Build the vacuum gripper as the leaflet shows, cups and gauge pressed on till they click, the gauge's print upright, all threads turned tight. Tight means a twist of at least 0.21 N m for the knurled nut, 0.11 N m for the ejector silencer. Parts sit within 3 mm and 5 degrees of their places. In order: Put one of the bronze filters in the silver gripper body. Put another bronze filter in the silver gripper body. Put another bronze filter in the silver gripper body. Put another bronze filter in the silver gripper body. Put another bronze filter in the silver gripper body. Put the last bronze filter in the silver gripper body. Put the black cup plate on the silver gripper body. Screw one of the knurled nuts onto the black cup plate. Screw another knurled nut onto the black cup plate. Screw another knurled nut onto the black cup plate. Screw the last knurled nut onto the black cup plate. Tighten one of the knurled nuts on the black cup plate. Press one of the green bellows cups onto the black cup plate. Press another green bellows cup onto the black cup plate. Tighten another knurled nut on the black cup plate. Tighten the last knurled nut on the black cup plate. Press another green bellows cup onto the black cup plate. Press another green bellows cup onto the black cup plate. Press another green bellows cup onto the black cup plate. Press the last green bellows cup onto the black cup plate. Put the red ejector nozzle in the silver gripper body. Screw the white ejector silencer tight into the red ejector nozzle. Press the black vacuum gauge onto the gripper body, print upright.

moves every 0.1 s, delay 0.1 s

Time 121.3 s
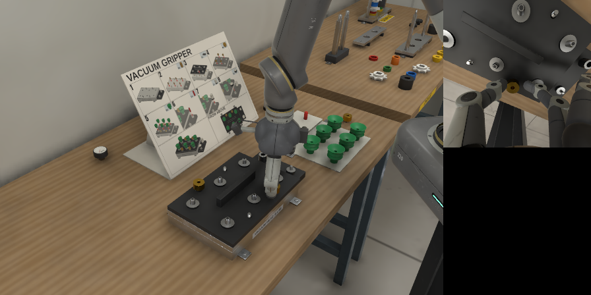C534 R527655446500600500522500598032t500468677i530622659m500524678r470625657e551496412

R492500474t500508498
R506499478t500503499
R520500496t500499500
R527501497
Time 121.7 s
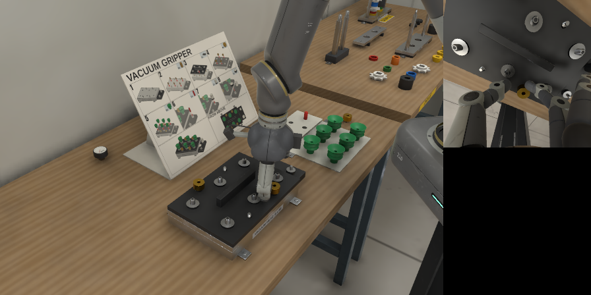C534 R525655440499600501522499598029t500476675i530622659m500528679r470625657e550496407

R526500490m500494499
R518500505m500493499
R509501526m500494499
R494501523m500499500
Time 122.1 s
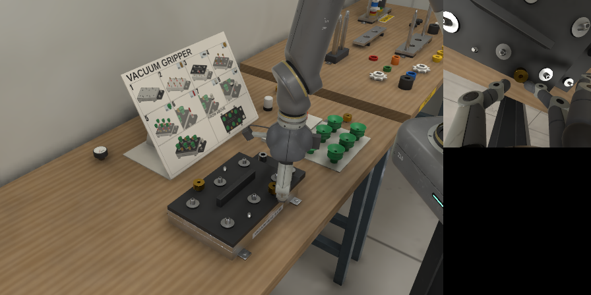C534 R534655442500600500522500598026t500474675i530622659m500524678r470625657e554493412

R481500505
R472499504m500501500
R470500511t500504499
R479501497t500507499
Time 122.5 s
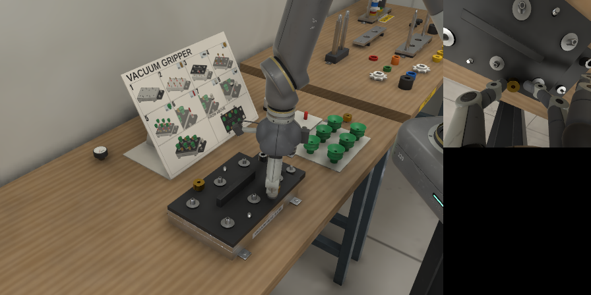C534 R527655446500600500521500598032t500468677i530623659m500523678r470625657e551496412

R491500474t500508499
R506499477t500503500
R519500495
R528501497t500498500
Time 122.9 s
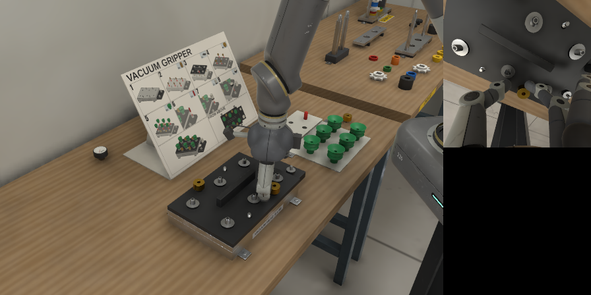C534 R524655440499600501521499598027t500476676i530623659m500526678r470625657e550496407

R532501490
R520500504m500493499
R509501526
R493500522m500499500
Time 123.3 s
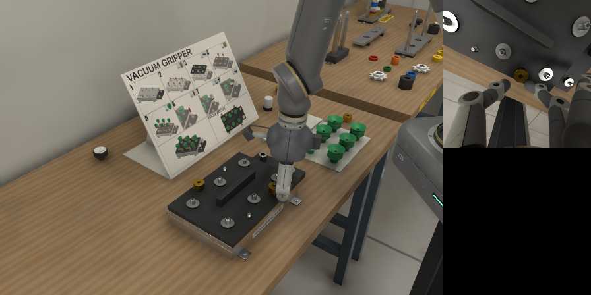C534 R534655442499600500522500598026t500474676i530623659m500524678r470625657e554494412

R481500505
R471499504
R467500511t500503500
R479501497t500507499
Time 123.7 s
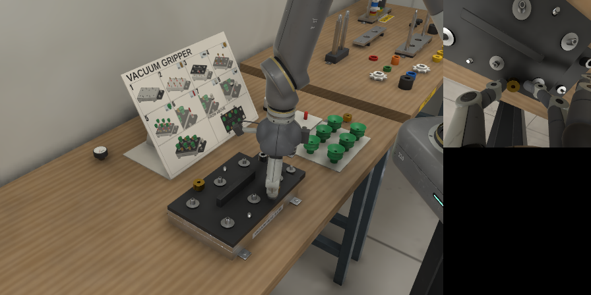C534 R527655446500600500521500598032t500468677i530623659m500524678r470625657e551496412

R492500474t500507499
R506499477t500503499
R518500495t500499500
R527501497t500498500
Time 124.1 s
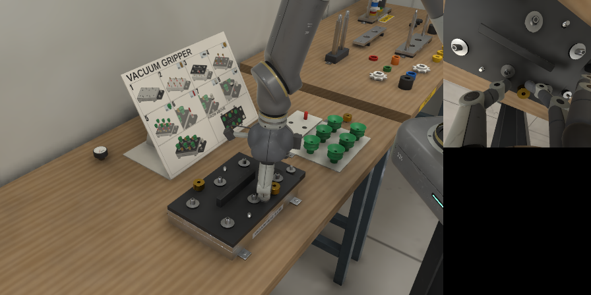C534 R524655440499600501521499598027t500476676i530623659m500526679r470625657e549496407

R530501489
R508500497m500493498
R489501514m500493498
R487501516
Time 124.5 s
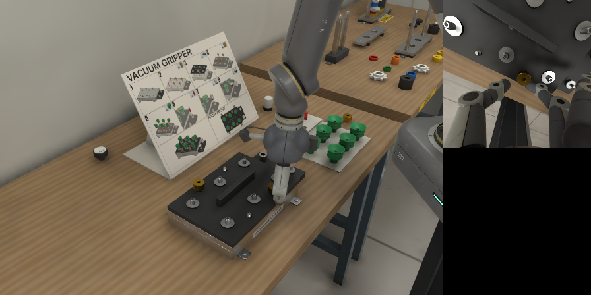C534 R531655440500600500522500598029t500474676i530623659m500526679r470625657e553494410

Rm500495499
Rm500499500
R500500500m500501500
hold
